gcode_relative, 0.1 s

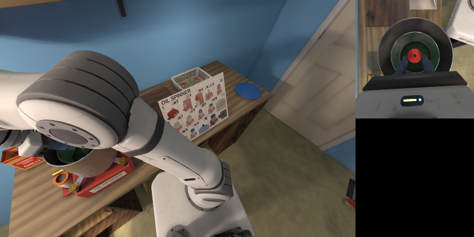R 292 450 275, 20 -44 -88, -91 -42 0, 39. Base. Camera -5 131 689, 59 -14 -80, -24 -97 0

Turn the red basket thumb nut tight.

G91 G1 X-0.8 Y-5.4 Z0.3 A0.0 B0.0 C0.0 S38.9
